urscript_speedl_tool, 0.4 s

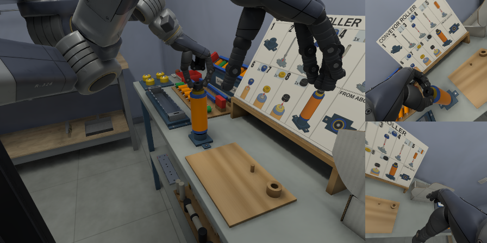R 113 104 293, 0 100 0, 100 0 -1, 96, tips 15 -12 123, 21 106 124, 4 106 125, -13 107 122, -28 104 102. L 28 213 624, 0 100 -1, -97 -1 -23, 25, tips 17 -28 125, 24 -67 125, 6 -68 126, -10 -40 66, -22 -39 59. Base. Camera 412, -3 48 88, 100 7 0

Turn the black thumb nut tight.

speedl(in_tool([-0.002, 0.002, 0.001, 0.00, 0.00, 0.00]), a=5) # right
rq_move(0) # right
set_thumb([0.000, 0.000, 0.000]) # right
set_index([0.000, 0.000, 0.000]) # right
set_middle([0.000, 0.000, 0.000]) # right
set_ring([0.000, 0.000, 0.000]) # right
set_little([0.000, 0.000, 0.000]) # right
speedl(in_tool([0.002, -0.003, -0.002, 0.01, 0.00, 1.53]), a=5) # left
rq_move(234) # left
set_thumb([0.000, -0.018, -0.006]) # left
set_index([-0.002, 0.013, -0.003]) # left
set_middle([0.000, 0.011, -0.006]) # left
set_ring([0.000, 0.000, -0.011]) # left
set_little([0.003, -0.003, -0.008]) # left
set_base([0.000, 0.000, 0.000])
